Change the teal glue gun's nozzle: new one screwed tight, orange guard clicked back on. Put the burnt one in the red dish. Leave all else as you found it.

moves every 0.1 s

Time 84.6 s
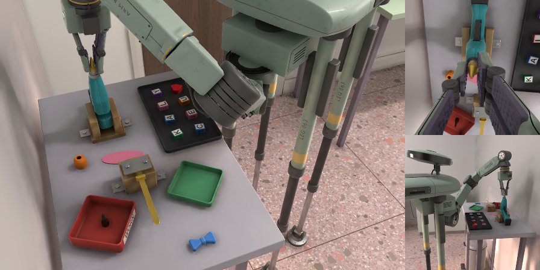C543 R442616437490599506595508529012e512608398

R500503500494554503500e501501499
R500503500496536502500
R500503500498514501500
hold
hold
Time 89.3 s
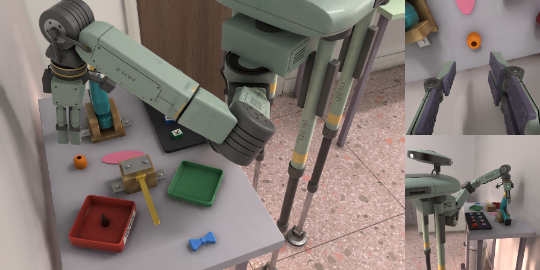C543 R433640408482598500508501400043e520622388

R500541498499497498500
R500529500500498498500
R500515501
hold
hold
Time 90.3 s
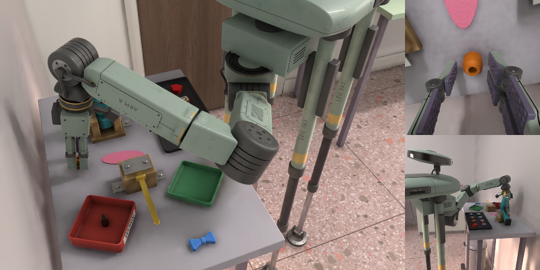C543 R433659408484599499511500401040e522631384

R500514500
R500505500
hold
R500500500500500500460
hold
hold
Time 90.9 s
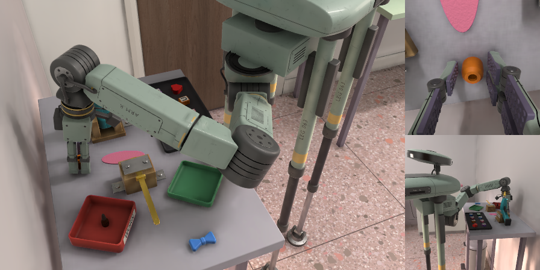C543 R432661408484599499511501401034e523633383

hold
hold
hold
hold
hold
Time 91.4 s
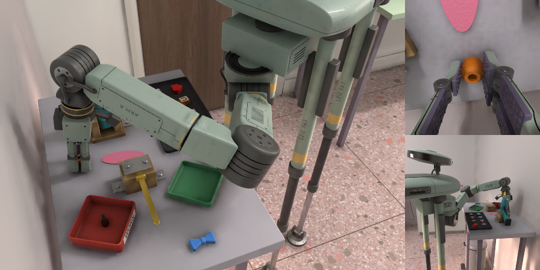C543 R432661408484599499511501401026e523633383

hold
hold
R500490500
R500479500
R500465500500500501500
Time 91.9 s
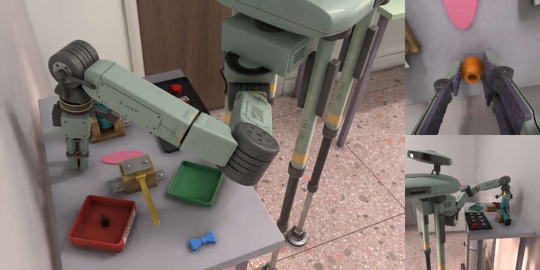C543 R432657408484599499511501401026e522631384

R500456501500501502500
R501451501500502503500
R501449501500503504500
R501449503500504505500
R501449504500504505500
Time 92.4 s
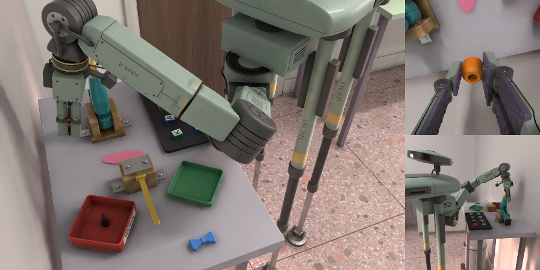C543 R433632409478597500506502400026e520620388

R502449506500504505500
R503449509500505505500
R505452515500506505500
R507457522500507505500
R511470533499509503500e501484511
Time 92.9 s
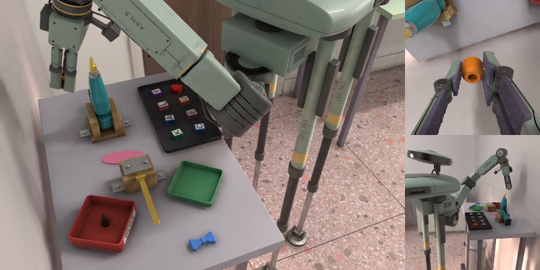C543 R435606415469595503496502400026e518610395

R513486542499510501500e502490507
R514497545499511500500e501495504
R513502542500510499500
R509507531500508498500
R505511517500504496500
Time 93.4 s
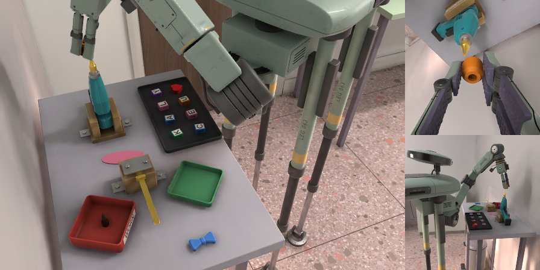C543 R442604436470595506479500402026e518607398

R501509506500502497500
R500504502
hold
hold
R500509500499500496500
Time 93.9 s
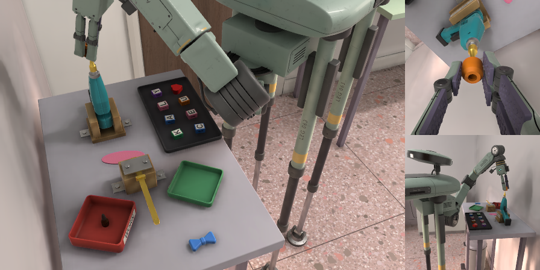C543 R443606437473596507478500403026e517607398

R500517500498500492500
R499521500498500491500
R499519500499500493500
R500516500499500496500
R500513500
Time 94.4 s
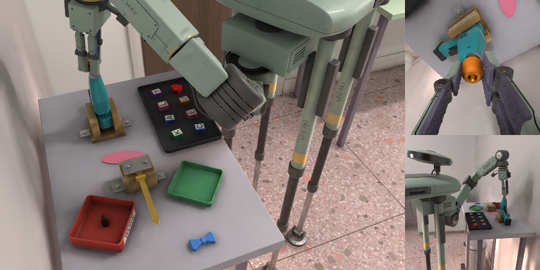C543 R442616437484599504478500403026e514609397

R500511500
R500510500
R499511500
R499515500
R499518500
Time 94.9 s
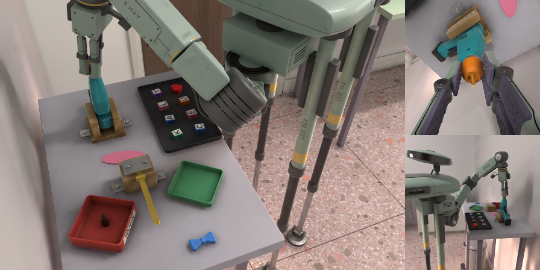C543 R442617437482598504478500402026e514610396

R499522499
hold
R498520500
hold
hold
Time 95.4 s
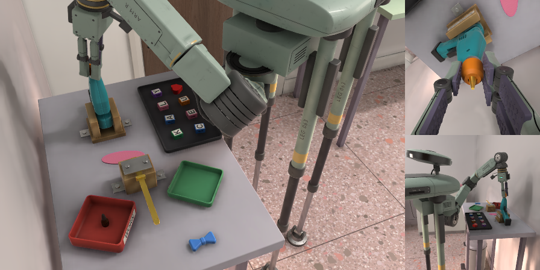C543 R442618437482598504478500402026e515611395

R499513500
R499508500
R500503500e501497502
R500499500
R500498500
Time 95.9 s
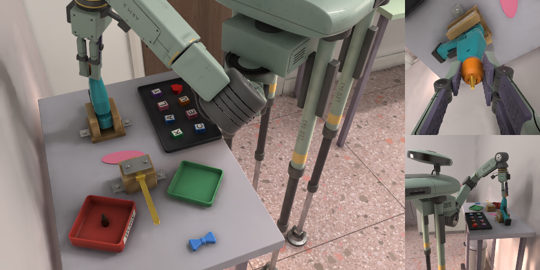C543 R442618437484599504478500402026e515610396

R500498500500500499500
hold
hold
R500498500500500500517
hold
hold
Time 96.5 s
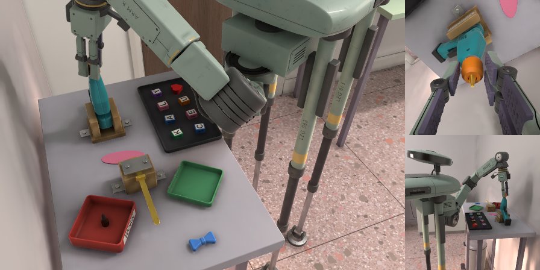C543 R442617437484599504478500402036e515610396

hold
hold
hold
R501496500500500501500
R503489499501500505500
R506480499502500509500
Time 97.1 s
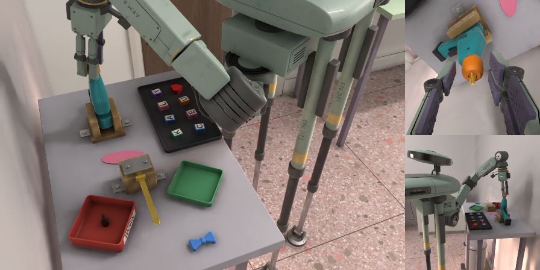C543 R443615437481598504478500403043e516610396

R509474499502499513500
R512476499501497515540
R516484501501495515540
R518492502500493514540
R519497502499492514540
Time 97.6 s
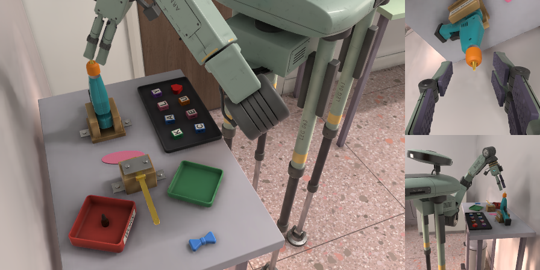C543 R450606437457590504485497401056e527612393

R519500503500492514540
R520500503500492515540
R520500503501492514540
R520500503501493514538
R518500503501494513500e528515496
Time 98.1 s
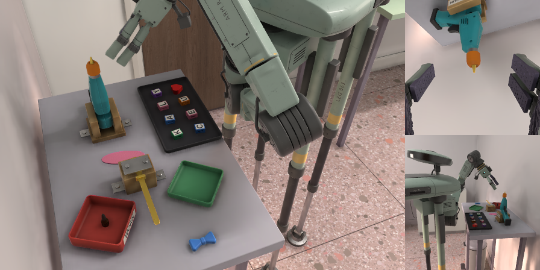C543 R460605439435576497500496400099e543619389

R516500502501495512500
R511500501501496508500
hold
R500501500
hold
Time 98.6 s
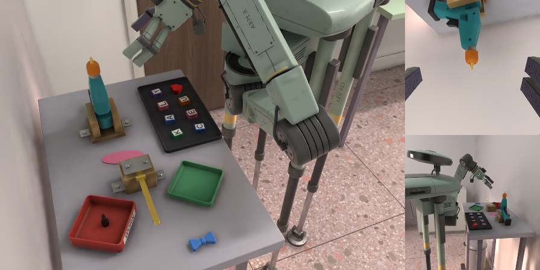C543 R465605439426567493507497400120e550624388

hold
hold
R500500500
hold
hold
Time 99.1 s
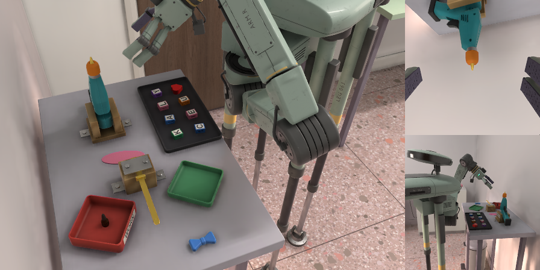C543 R465606439426567493507497400120e550624388

hold
hold
hold
hold
hold
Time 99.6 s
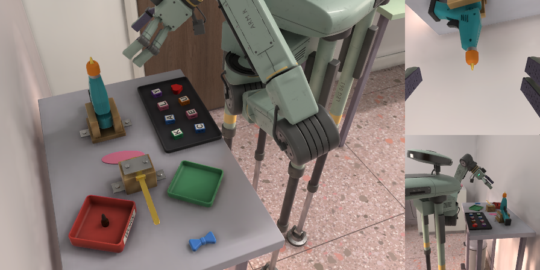C543 R465606439426567493507497400120e550623388

done
